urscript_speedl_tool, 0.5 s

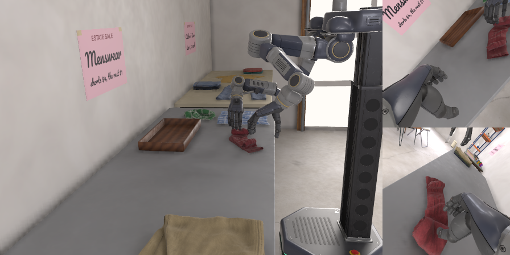R 219 530 1689, -2 100 -10, -19 -10 -98, 43, tips 15 17 124, 21 75 126, 4 76 126, -13 76 122, -28 78 109. L 261 425 1253, -7 100 4, 86 8 -50, 76, tips 15 -1 124, 21 -93 126, 4 -92 125, -13 -92 122, -27 -91 109. Base. Camera 1357, -2 30 95, 100 5 0

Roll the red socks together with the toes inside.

speedl(in_tool([0.002, -0.073, -0.009, -0.06, 0.00, -0.03]), a=5) # right
rq_move(140) # right
set_thumb([0.000, 0.000, 0.000]) # right
set_index([0.000, 0.000, 0.000]) # right
set_middle([0.000, 0.000, 0.000]) # right
set_ring([0.000, 0.000, 0.000]) # right
set_little([0.000, 0.000, 0.000]) # right
speedl(in_tool([0.001, 0.000, 0.000, 0.00, 0.00, 0.00]), a=5) # left
rq_move(53) # left
set_thumb([0.000, 0.000, 0.000]) # left
set_index([0.000, 0.000, 0.000]) # left
set_middle([0.000, 0.000, 0.000]) # left
set_ring([0.000, 0.000, 0.000]) # left
set_little([0.000, 0.000, 0.000]) # left
set_base([0.000, 0.000, 0.000])
